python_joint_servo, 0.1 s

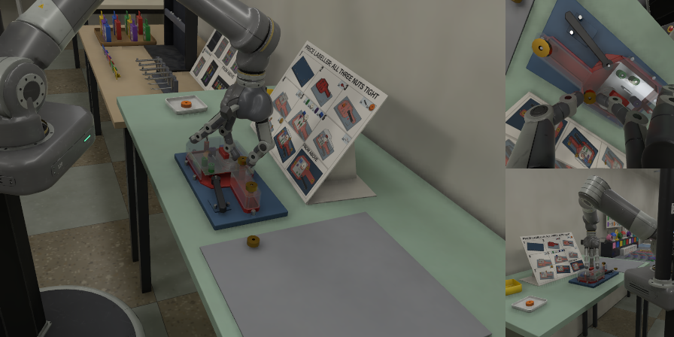R joints -76 54 -83 113 33 85 152, 521 140 946, 0 0 -100, -90 44 0, 20, tips 0 -23 176, 30 122 159, 0 21 177, -30 125 157. Torso joints 718. Base. Camera 607 -769 1450, -6 86 -51, 99 12 9
arm.servo_j([-1.329, 0.950, -1.457, 1.972, 0.580, 1.488, 2.649])
arm.gripper.move(0.020)
arm.move_thumb(0.000, -0.023, 0.176)
arm.move_index(0.030, 0.122, 0.159)
arm.move_middle(0.000, 0.021, 0.177)
arm.move_ring(-0.030, 0.125, 0.157)
torso.move(0.718)
base.move(0.000, 0.000, 0.000)

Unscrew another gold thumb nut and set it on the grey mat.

arm.servo_j([-1.304, 0.825, -1.361, 1.976, 0.522, 1.358, 2.278])
arm.gripper.move(0.005)
arm.move_thumb(0.000, -0.014, 0.173)
arm.move_index(0.030, 0.126, 0.156)
arm.move_middle(0.000, 0.010, 0.174)
arm.move_ring(-0.030, 0.127, 0.156)
